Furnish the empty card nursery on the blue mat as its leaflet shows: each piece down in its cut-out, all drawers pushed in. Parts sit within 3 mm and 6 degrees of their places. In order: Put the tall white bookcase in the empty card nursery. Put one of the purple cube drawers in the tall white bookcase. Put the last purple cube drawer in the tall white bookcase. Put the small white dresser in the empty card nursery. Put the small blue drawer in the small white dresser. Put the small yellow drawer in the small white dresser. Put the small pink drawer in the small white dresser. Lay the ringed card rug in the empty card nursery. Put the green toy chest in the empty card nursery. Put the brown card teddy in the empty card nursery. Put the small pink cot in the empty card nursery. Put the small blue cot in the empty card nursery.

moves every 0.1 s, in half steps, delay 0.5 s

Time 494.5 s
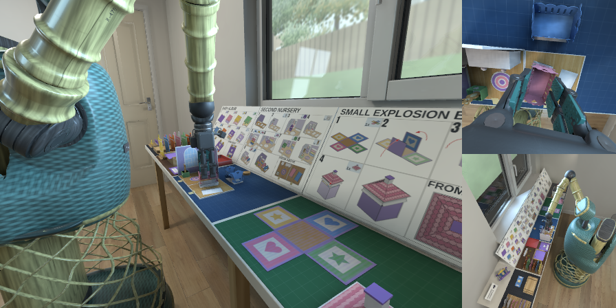C514 R477559434501600501527501404039e483419346

R499506502
R500506500
R500504500
hold
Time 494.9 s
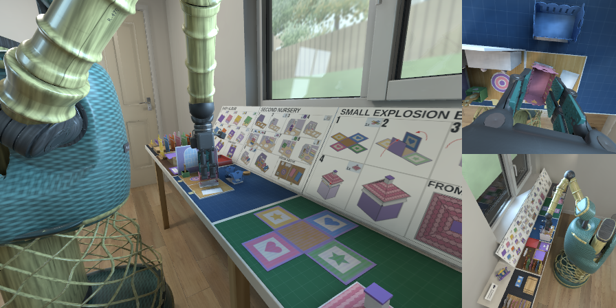C514 R477560434501600501527500404039e483419348

hold
R500500500500500500500
hold
hold
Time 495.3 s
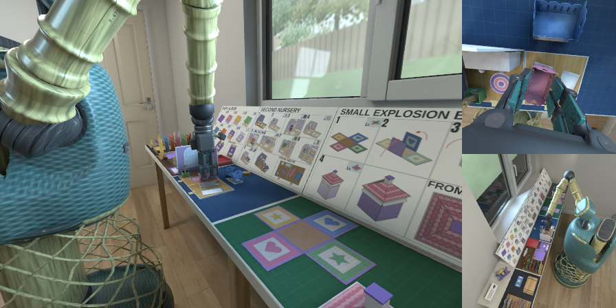C514 R477561435501600501527500404039e484419348

hold
R500500500500500500511
hold
hold
hold
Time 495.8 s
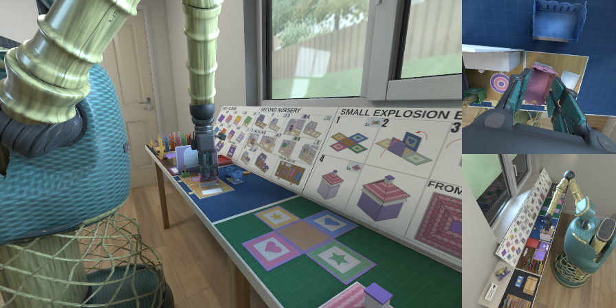C514 R477561435501600501527501404039e484420348

hold
hold
hold
hold
R499498502
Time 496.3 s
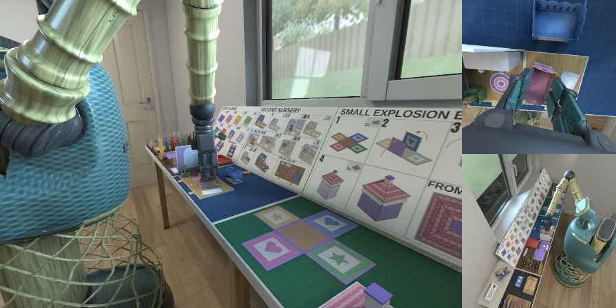C514 R477561434501600501527501404039e484420348

R499492502
R498482499
R498472499
R500470500
R500474500
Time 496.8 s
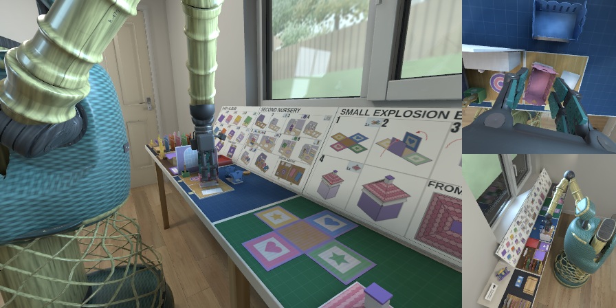C514 R477561434501600501527501404050e484420348

R500482500e493496489
Re499500496
hold
hold
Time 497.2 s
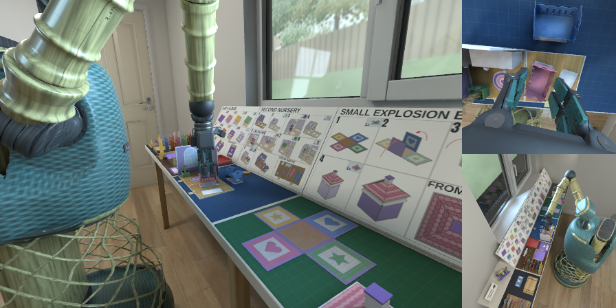C514 R477556434501600501527501404050e481417345

hold
R506490502501488498512
R511484504501474498500e505512480
R519486507500458500500e515526474
